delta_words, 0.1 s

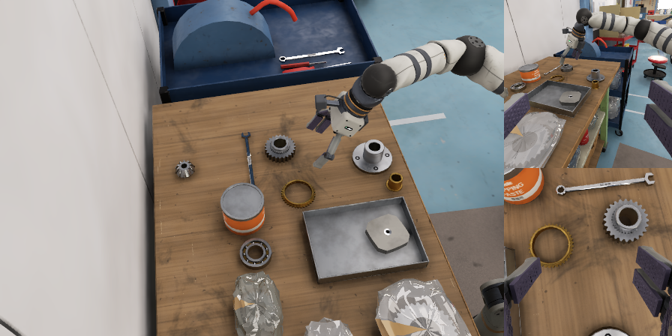R 102 888 738, -50 87 1, 3 1 100, 101. L 484 758 310, -51 12 85, 86 4 51, 120. Camera 1840, -5 79 61, 100 6 0

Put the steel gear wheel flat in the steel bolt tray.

R left 34 down 15 away 43 tipaway 1 cw 5 tipleft 2 L right 0
